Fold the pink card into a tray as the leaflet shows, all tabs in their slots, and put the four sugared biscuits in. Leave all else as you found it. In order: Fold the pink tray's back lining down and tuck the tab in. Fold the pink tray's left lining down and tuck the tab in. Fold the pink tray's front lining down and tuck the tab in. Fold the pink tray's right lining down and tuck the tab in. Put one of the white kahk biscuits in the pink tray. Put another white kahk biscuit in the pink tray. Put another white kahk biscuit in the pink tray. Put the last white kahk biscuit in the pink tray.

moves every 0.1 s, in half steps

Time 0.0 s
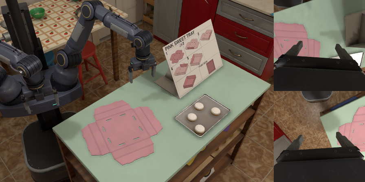C544 R400722453500600500591500541110e333656494 L508728510500600500591500541110e446660558

R498498500 L498498500
R498494502 L498492502
R498482502e500482500 L498480502e500482500
R496464502e500464500 L496462502e500464500
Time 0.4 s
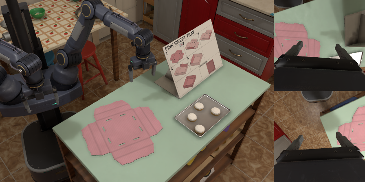C544 R400719453500600500591500541110e333655494 L508726510500600500591500541110e446659558

R496450500e500456500 L496450500e500456500
R498446500e502458500 L498446500e500458498
R498448500e502456500 L498448500e500456498
R496456502e500456500 L496454502e500456500
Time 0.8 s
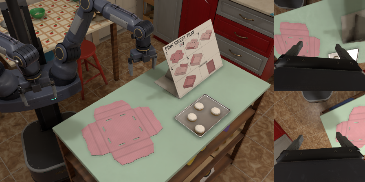C544 R400708452500600500591500541110e333645494 L508715510500600500591500541110e446649558

R496458502e500458498 L496456500e502458500
R498460500e502458498 L498458500e502458498
R498472500e502462498 L498472502e502462498
Re502478500
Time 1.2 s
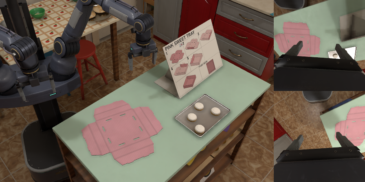C544 R400701452500600500591500541110e333637493 L508708510500600500591500541110e446640558

hold
hold
hold
hold
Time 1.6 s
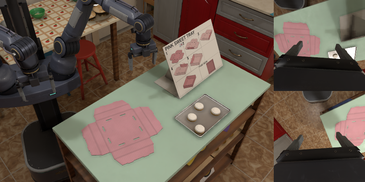C544 R400702452500600500591500541110e333636494 L508708510500600500591500541110e446640558

B500501499
B498508493
B495521484
B491534473
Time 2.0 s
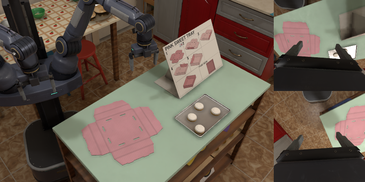C544 R401702454500600500593500538110e335636496 L510708508500600500593500538110e449640558

B489545464
B487553458
B486559453
B486562451
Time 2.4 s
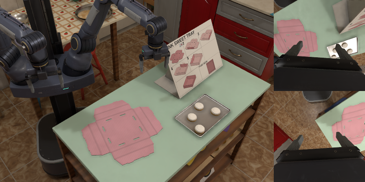C544 R407702463500600500597500526110e346636512 L523708503500600500597500526110e467640560

B486563450
B487558453
B488554456
B490544464
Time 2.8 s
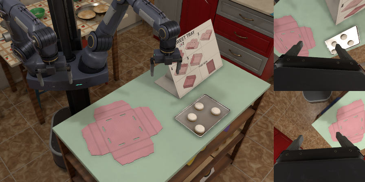C544 R414702470500600500599500514110e361636528 L534708496500600500599500514110e488640559

B492533474
B494520484
hold
hold
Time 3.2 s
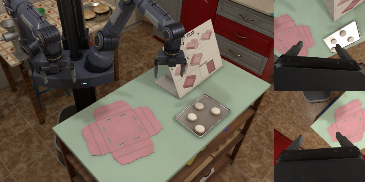C544 R417702473500600500600500509110e367636534 L538708493500600500600500509110e495640558

hold
hold
hold
hold
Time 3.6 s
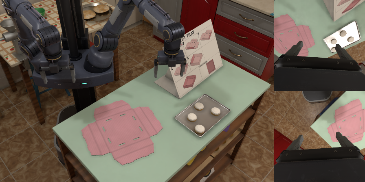C544 R417702473500600500600500509110e367636534 L538708493500600500600500509110e495640558

hold
R510512509500506500500 L483512489500510502500
R525528519498514500460 L469528478500524506460
R539544526498522500460 L456540466502538508460
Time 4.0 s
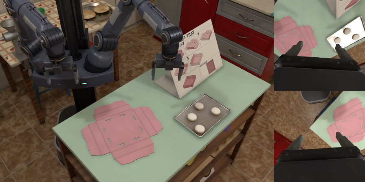C544 R420704475499600500600501504110e369636534 L535711490498600500600502501110e496640556

R548550530498530498460 L448544461503550512460
R552556531498538496500 L444546459501558514460
R552558533498542496500 L446548459499564516467
R552556533496544498460 L448544463495566516500
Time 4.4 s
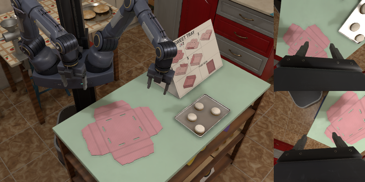C544 R432718482501600498597499475077e376637535 L523723480488599505589513456070e499644549

R554556533496548496460 L448544463495568518500
R550554532498550496462 L452542464493568520500
R550554532498550496500 L450542462491568520500
R550554530498548496500 L452540464489566521500
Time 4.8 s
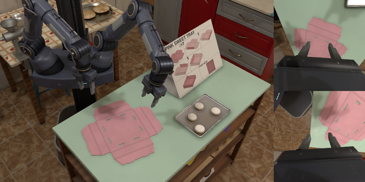C544 R444730488501600495582496442050e387639538 L513732472477597508555520419060e503651540

R552556531498548494500 L450542462487568521500
R552556531498548494500 L450542462485566523500
R552556531496548496500 L450544462483564523500
R552558533498546496500 L448546461481562523500
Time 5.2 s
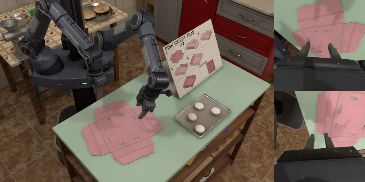C544 R455742494502600493556493418032e400644542 L503742464466593512507516401060e507660531

R552562531498542494500 L448550461481560521500
R543564526498534494500 L450554462481552519500
R531562518498526496500 L460556470483542517500
R517554513500516498500 L475554483489526511500
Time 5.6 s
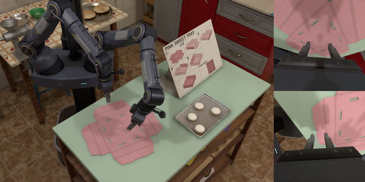C544 R464756499503600491535491407032e411652545 L494753457458589515470502405060e509672522

R504544508500508498500 L486548493494514504500
R498522504 L494526498
R498506502
L500498502498500500500
